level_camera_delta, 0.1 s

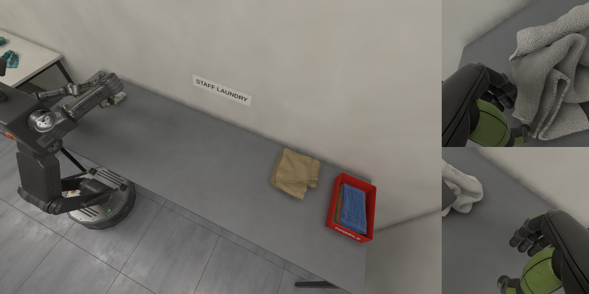R -689 1060 1000, -1 100 1, 53 0 85, 42, tips 15 18 124, 21 75 125, 4 76 125, -13 76 122, -28 78 109. L -859 1190 1171, 1 100 6, -14 6 -99, 31, tips 15 -24 124, 21 -70 125, 4 -70 125, -13 -70 122, -27 -73 109. Base. Camera 1215, 6 83 55, 100 -7 0

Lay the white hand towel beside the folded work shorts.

L501503500500500500501t500500500i500500500m500500500r500500500l500500500
